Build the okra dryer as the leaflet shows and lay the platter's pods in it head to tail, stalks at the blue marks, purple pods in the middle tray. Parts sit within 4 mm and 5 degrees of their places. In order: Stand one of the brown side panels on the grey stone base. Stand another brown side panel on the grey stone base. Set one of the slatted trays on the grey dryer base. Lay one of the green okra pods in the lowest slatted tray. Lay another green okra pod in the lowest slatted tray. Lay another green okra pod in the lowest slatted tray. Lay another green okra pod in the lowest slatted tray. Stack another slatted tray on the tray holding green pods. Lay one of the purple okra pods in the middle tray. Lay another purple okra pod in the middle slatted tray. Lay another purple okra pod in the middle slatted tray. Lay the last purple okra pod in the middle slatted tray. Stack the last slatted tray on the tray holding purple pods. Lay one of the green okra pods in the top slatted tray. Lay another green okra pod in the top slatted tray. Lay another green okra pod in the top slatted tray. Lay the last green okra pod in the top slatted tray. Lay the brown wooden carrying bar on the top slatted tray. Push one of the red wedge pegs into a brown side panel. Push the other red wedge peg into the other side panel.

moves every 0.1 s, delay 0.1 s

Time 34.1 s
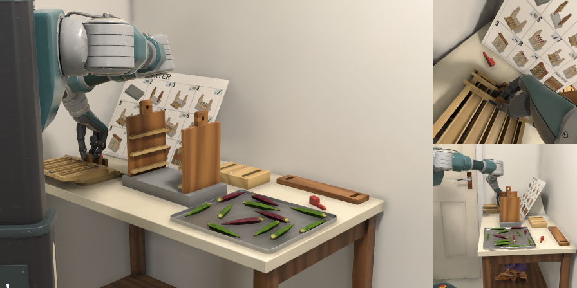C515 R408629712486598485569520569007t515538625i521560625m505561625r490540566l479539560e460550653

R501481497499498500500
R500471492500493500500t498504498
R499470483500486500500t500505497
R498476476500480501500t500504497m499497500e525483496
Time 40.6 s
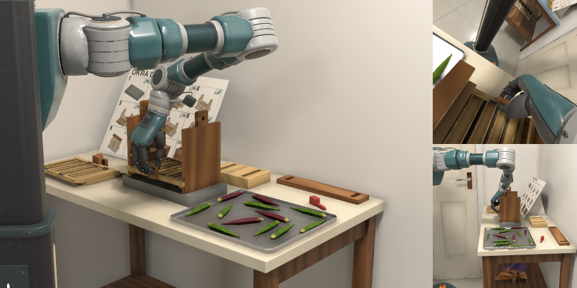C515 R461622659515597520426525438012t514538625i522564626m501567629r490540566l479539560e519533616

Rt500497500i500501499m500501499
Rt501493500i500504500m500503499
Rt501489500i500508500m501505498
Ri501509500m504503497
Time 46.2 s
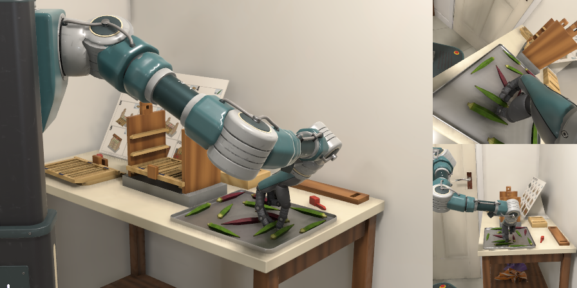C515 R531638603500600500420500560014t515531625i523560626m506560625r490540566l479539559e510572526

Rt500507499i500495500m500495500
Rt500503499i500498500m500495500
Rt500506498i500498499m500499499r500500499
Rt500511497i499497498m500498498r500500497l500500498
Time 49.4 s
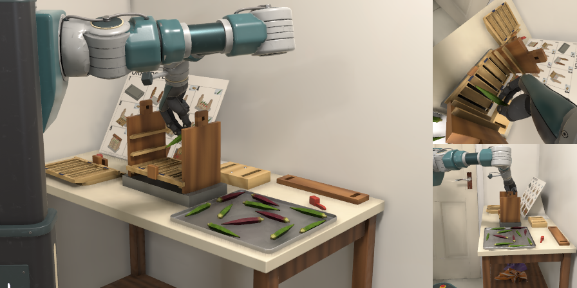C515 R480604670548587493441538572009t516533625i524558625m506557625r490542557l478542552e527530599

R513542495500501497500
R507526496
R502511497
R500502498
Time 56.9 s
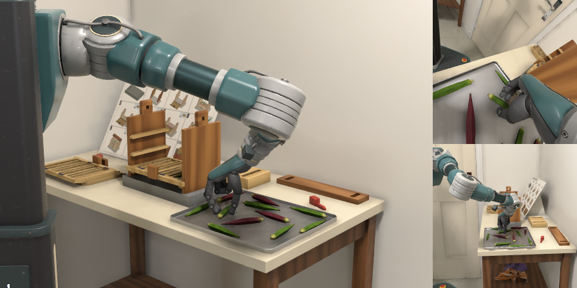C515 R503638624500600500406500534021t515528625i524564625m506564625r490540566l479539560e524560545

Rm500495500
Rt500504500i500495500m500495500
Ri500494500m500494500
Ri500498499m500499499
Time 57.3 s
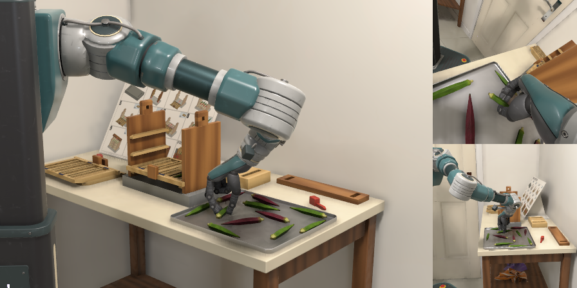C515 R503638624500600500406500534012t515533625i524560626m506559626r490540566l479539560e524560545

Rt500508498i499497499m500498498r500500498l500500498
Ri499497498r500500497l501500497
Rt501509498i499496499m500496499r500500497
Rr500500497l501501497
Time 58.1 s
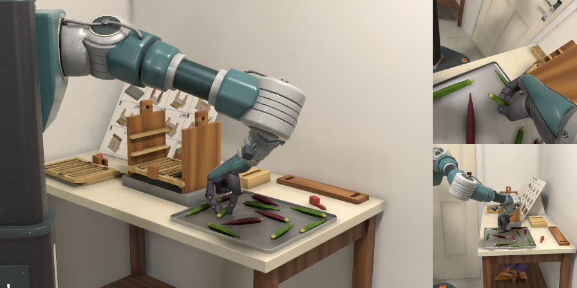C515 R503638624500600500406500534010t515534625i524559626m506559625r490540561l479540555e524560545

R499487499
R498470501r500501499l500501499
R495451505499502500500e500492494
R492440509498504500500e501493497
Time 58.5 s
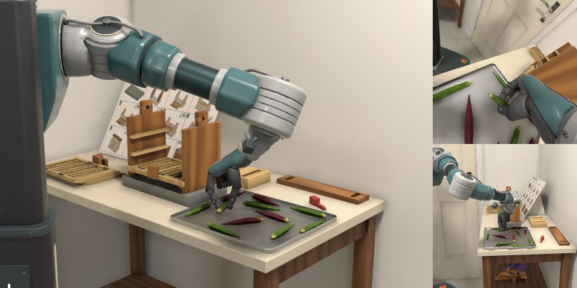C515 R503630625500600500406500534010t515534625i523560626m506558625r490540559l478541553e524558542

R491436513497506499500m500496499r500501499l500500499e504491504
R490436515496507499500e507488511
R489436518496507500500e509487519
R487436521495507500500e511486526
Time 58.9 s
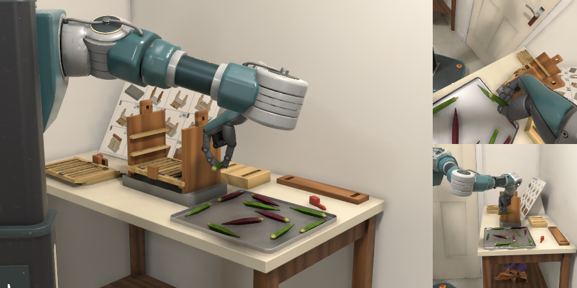C515 R500604630501600496409503542010t515534625i523560626m507558626r490541558l478541552e526554546

R485439525494508500500e512482535
R483443530492508500500e512478545
R479456537490507501500
R474472542489506501500
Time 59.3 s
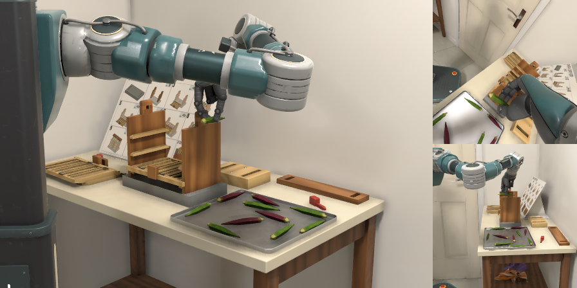C515 R494579641500599486414507551010t515534625i523560626m507558626r490541558l478541552e531544564

R468495547489505501500
R466513548489504501500
R469534541491505501500
R474549532493505501500
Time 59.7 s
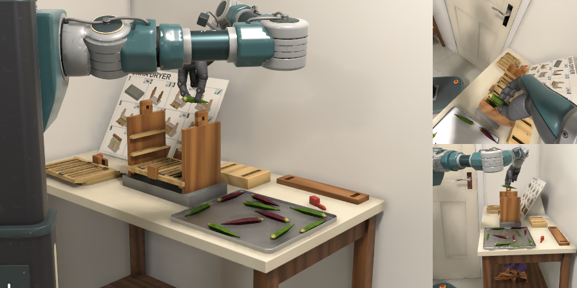C515 R482578660497595469418515555010t515534625i523560626m507558626r490541557l478541552e530531590

R481559520495506501500
R487563513496506500500e491504527
R492564507498505500500e491506524
R494559504499504501500e492510521
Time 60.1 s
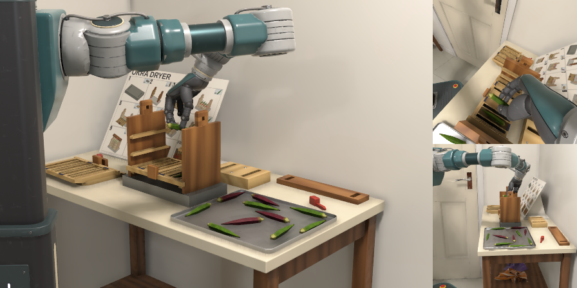C515 R475603668494592461423520560010t515534625i523560626m507558626r490541557l478541552e525531603

R497546501e494510514
R500532498500501500500
R501516498
R500505498
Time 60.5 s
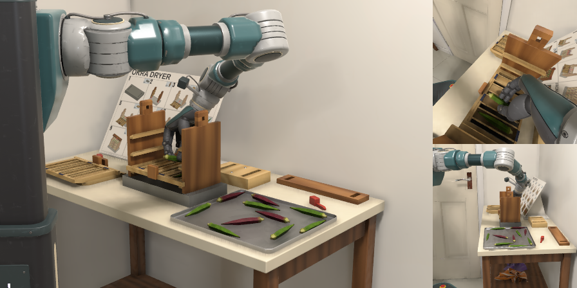C515 R474620669492591460424520562010t515534625i523560626m507558626r490541557l478541552e523534608

hold
hold
hold
hold
hold
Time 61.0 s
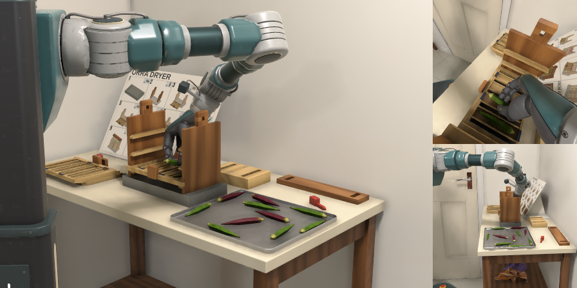C515 R474620669492591460424520562010t515534625i523560626m507558626r490541557l478541552e523534608

R499499498
hold
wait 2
R499502499501498500500
R499505499502497501500
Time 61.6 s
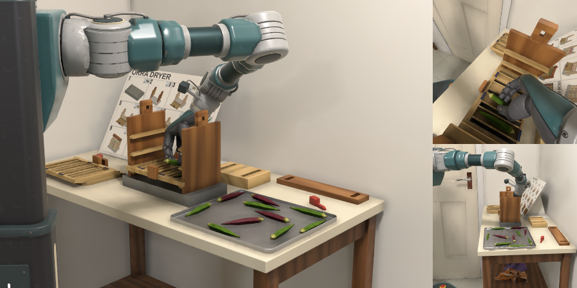C515 R474621669492592461423520561010t515534625i523560626m507558626r490541557l478541552e523535608

R500505499501497501500
R500504499
hold
hold
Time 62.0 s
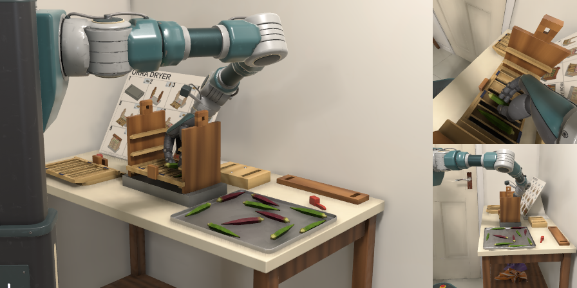C515 R474623669493592461422519559010t515534625i524560626m507558626r490541557l478541552e523536609

hold
Rt500504499i500498499m500498499
Rt501500500i500500501m500499500
Rt500499500i500501500m500501500
Rt500499500i500502500m500502500
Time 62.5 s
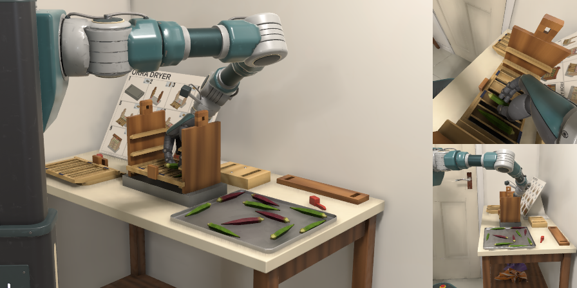C515 R474623669493592461422519559012t516532625i524560626m507558626r490541557l478541552e523535609

R499499499t500498500i500503500m500503500
Rt500498500i500503500m500504500
Rt499497500i500503500m500507500r500500502l500499502
Rt499498499i500502499r500500504l500499504
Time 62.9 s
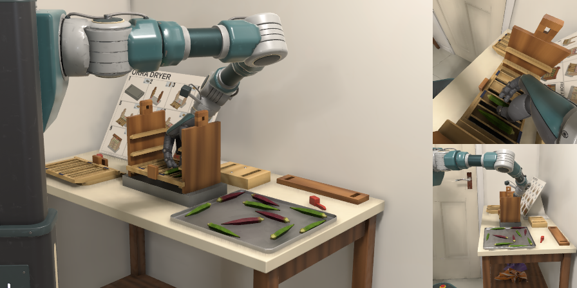C515 R474623669493592461422519559018t516530625i524563626m507562625r490541558l478541552e523535609

Rm500505500r500499503l500499503
Rm500501500r500500502l501498503
Rm500499500r500500502l501499503
R499499499m500498500r500500502
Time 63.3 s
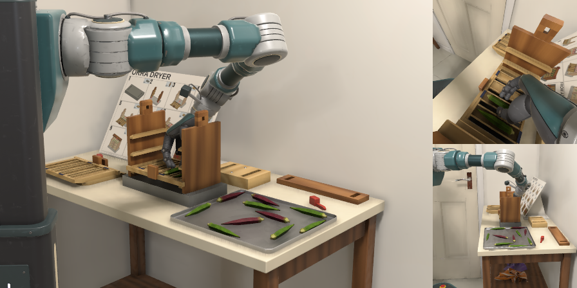C515 R474623669492592461422519559022t515528624i524565625m507567625r490541561l478539556e523535609

Rr500500502
Rr500500502l500500502
Rr500500502
R499489499
R499471500501501500500r500499501
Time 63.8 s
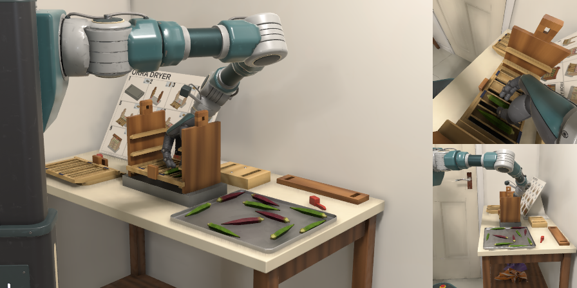C515 R474622669493592461422519559021t515528624i524565625m507565625r490541565l479539560e523535608

R500451499501506500500
R503436495502513499500
R510432490503522498500
R516435486504531498500
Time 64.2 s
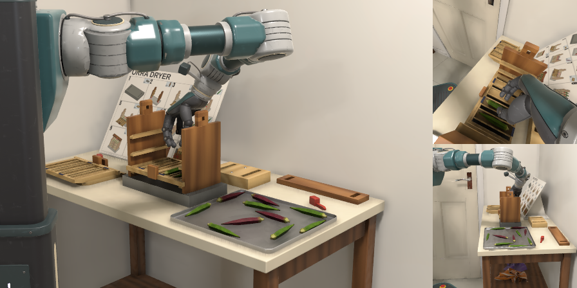C515 R475601669488593465430517569021t515528624i524565625m507565625r490540566l479539560e529532594

R519444482504537498500
R520454480504540497500
R522465480504541496500e502523452
R524474479503541495500e499524460
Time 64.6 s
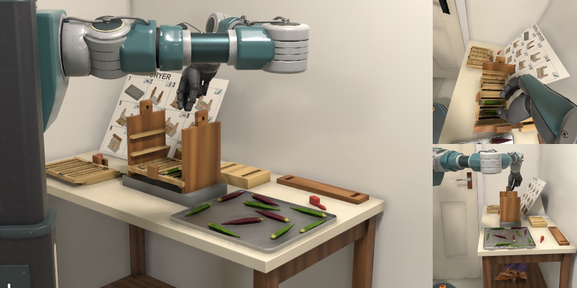C515 R483579662477595481476514596022t515528624i524565625m507565625r490540566l479539560e532540571

R528485476502540494500e497524463
R533498473502540494500e494521464
R538513469501540493500e492520461
R542527465499540492500e490518460
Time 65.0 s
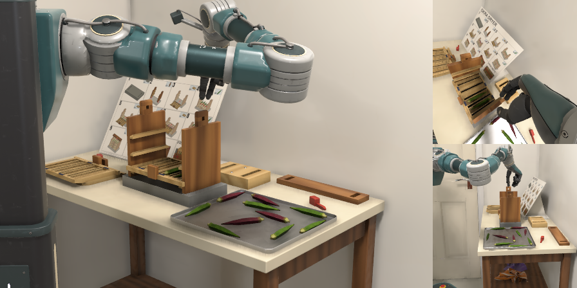C515 R496575653479598498534509593022t515528624i524565625m507565625r490540566l479539560e529549555

R542536461498540492500e488513460
R539538457497540493500e487510464
R535537454496541493500e488508470
R531535451496541494500e488505474
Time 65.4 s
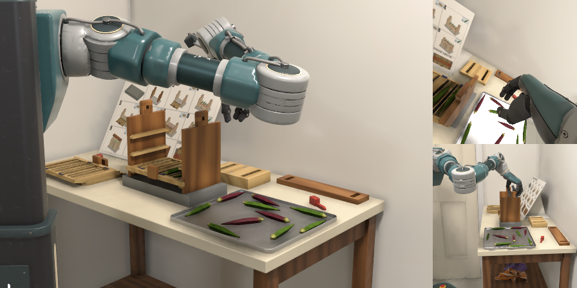C515 R513589636490599506581505559022t515528624i524565625m507565625r490540566l479539560e524554540

R527535449496541496500e489502475
R523536446495541497500e491498479
R520537445495541498500e496484483
R518537444496541499500e500469487
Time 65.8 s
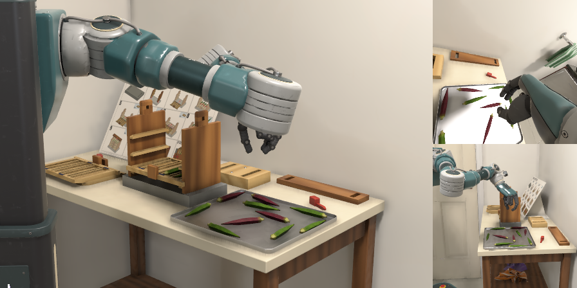C515 R525603615498600504600502503022t515528624i524565625m507565625r490540566l479539560e520553531

R515540445496539500500e504462493
R513543448497536500500e504470499
R510541460498528500500
R506534476498517500500
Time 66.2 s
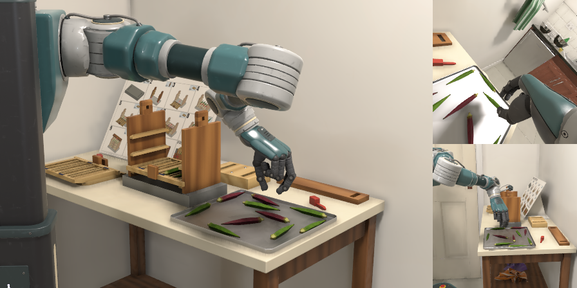C515 R531620592500600501587500451022t515528624i524565625m507565625r490540566l479539560e521542529

R502523490499508500500
R500510497
hold
hold
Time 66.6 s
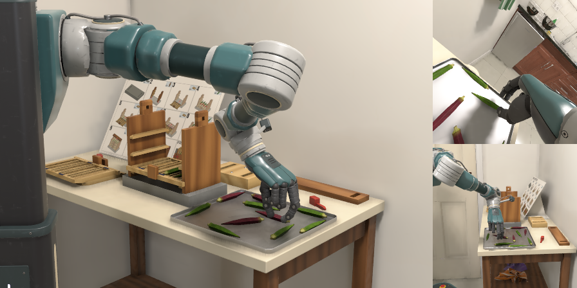C515 R532628588500600500581500442022t515528624i524565625m507565625r490540566l479539560e521543530

hold
hold
R499500501
R499500502
hold
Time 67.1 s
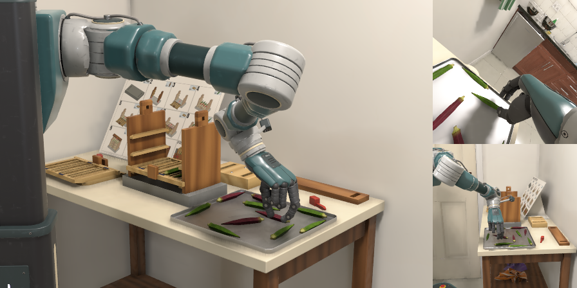C515 R532628588500600500581500442022t515528624i524565625m507565625r490540566l479539560e522543531

R499500501
hold
hold
R498513499
R498525499
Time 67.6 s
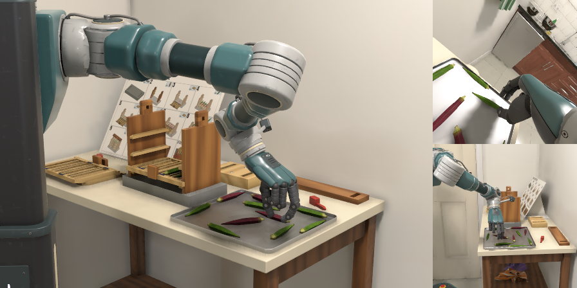C515 R532630588500600500581500442022t515528624i524565625m507565625r490540566l479539560e522543532

R499527500500499500500e505507513
R499520500
R499511500
hold
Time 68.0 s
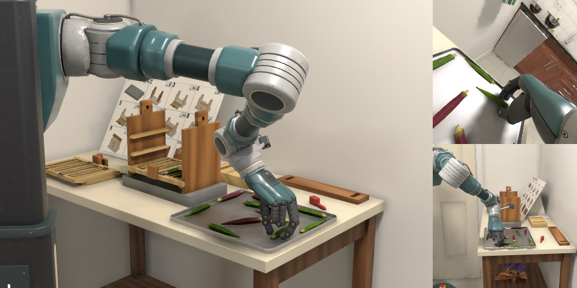C515 R532638588500600500582500443021t515529624i524565625m507565625r490540566l479539560e524545536

hold
Rt501504499i500498499m499497499r500500499l500501499
Rt501506499i500497499r500500497l501500497
R499502499l501501497
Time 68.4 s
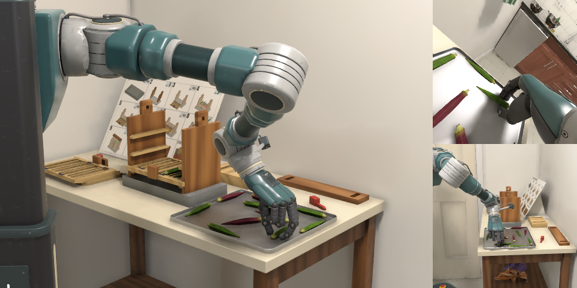C515 R532638588500600500582500443018t515530624i524563624m506563624r490540564l479539558e524545536

Rr500500497
Rm500499500r500500497l500500498
Rr500500497l500500498
Rt500503499i500499500m500499500r500500497l500500498
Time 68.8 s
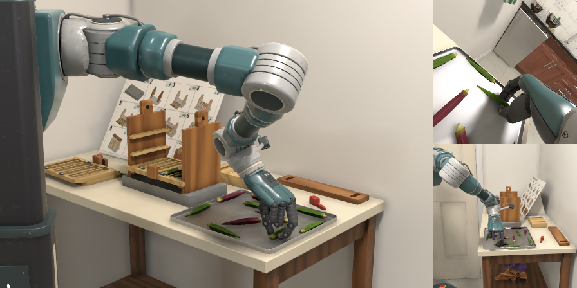C515 R532638588499600500582501443014t515533623i524562624m506562624r490540561l479539556e524545536

Rr500501498l500501498
R500501499m500499500l500501498
R500500499t500503500r499501499
Rr499501499l500501499
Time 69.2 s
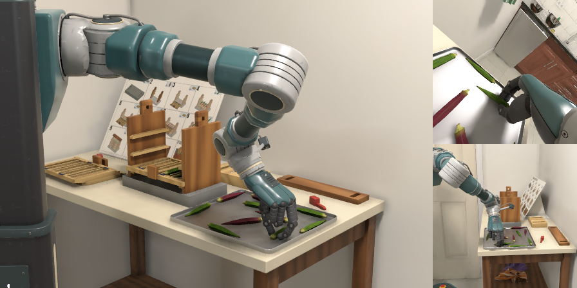C515 R532638588500600500582500443012t515534623i524561624m506561624r491541559l479540553e524545536

hold
Ri499498500m500498499r500501499
Rt500503499
Rt500504499m500498500
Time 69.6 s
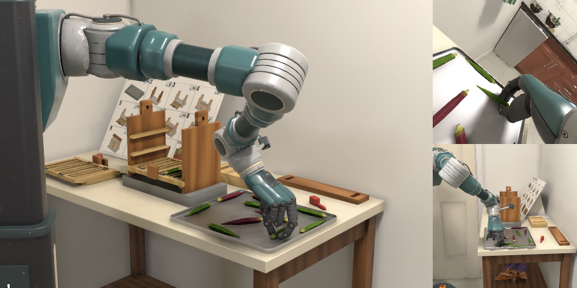C515 R532638588500600500582500443012t515534623i523561625m506560624r490542557l478541552e524545535

hold
hold
R499483499500501500500i500498500
R499463499500502502500
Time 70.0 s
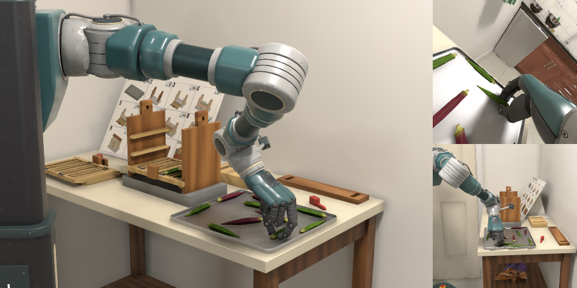C515 R532636588500600500582500442011t515534623i523561625m506560625r490542557l478541552e523544534

R499445498500505507500m500498499
R499435496499508511500t500504499i500497499e488482476
R499429495500510514500
R498429497501511516500
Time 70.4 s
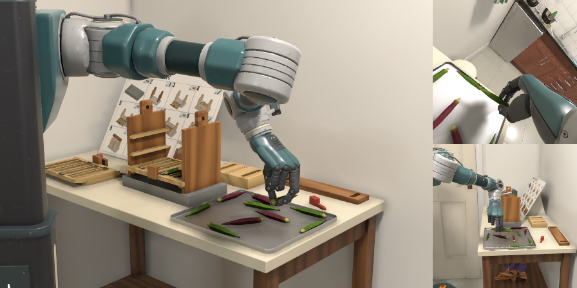C515 R532611587486599501574511434011t515534623i523560625m506560624r490542557l478541552e518538524

R491431500501510517500
R481434505501507517500i500498500e498437504
R467442512501502515500t501505499e497407513
R452449520501498512500e495416520
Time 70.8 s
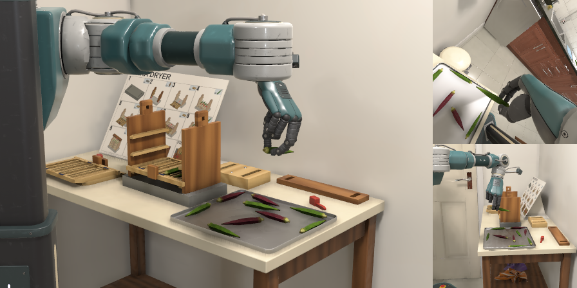C515 R526585588466594505563527427011t515534623i524561625m506560624r490542557l478541552e516520523

R440456527501493510500e495441526
R438465529501490508500e500457530
R438476529501488507500e505470536
R437481530500487505500e507471544
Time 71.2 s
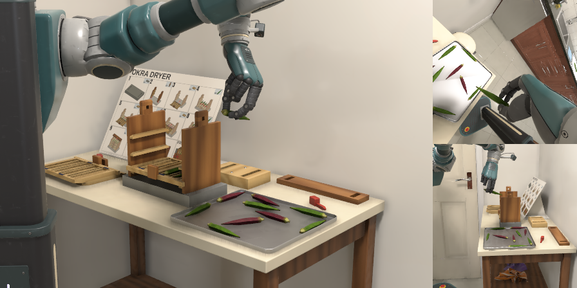C515 R501570599456590501569534436011t515535624i524561625m506560624r490542557l478541552e516501535

R438486529500487504500e509478550
R440489528500487504500e515496556
R448491525500488503500
R456494522500490502500
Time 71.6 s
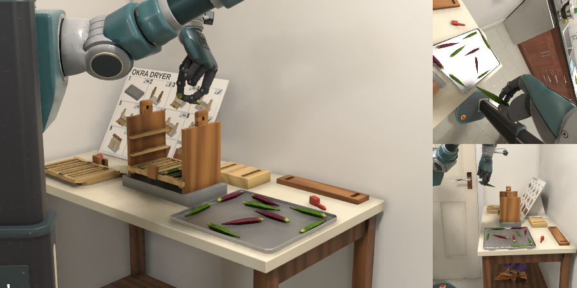C515 R478565610454589492578536449011t515535624i524561625m506560624r490542557l478541552e522497559

R460495520500492502500e500492549
R459496522500491503500e480465544
R455498528500489502500i499497499m500498500e462446548
R452501535500488502500e459459558
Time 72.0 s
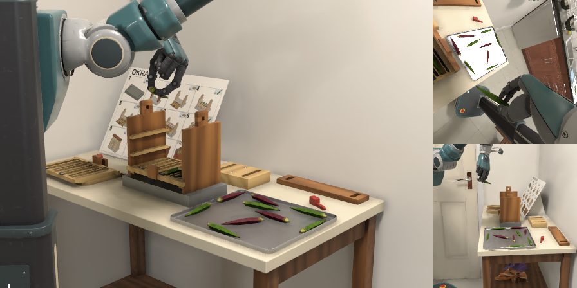C515 R462563620454588485584537460011t515535624i524561625m506560625r490542557l478541552e513484580

R456509544500488502500e464480564
R464518551500488503500e474503567
R483530552501491502500e491525560
R504539550501496502500e503536547
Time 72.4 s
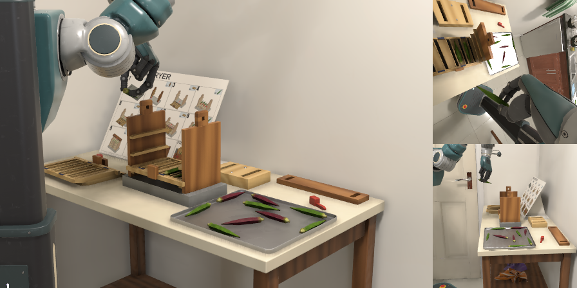C515 R448569637456587478589538473011t515535624i523560625m506560625r490542557l478541552e502479602

R520545546501501501500e505534534
R527546543501505501500e501529528
R527547543501511500500e499529526
R524546544501518500500
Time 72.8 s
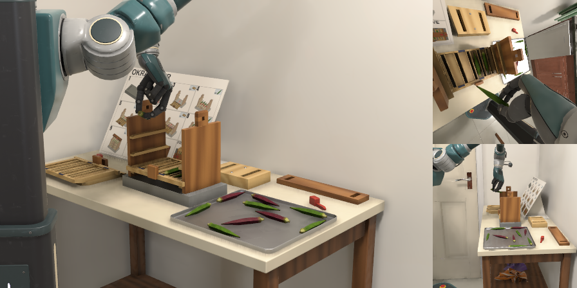C515 R458589659453586480586539468011t515535624i523560625m506560625r490542557l478541552e502495621

R515541540501527499500
R505535534501534499500
R497539526501532500500
R493547519501525500500
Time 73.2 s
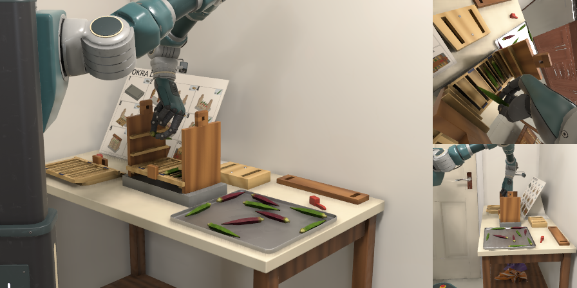C515 R461604673450587498569539439011t515535624i523560625m506560625r490542557l478541552e499503629

R493543511500515500500
R495531505e487515516
R497516501e489505510
R498505500501500500500e494500504
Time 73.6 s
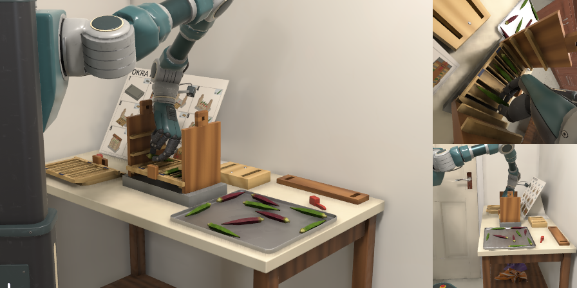C515 R459620678451587507557539428011t515535624i523560625m506560625r490542557l478541552e493512638

hold
hold
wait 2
R499499498
R499499497
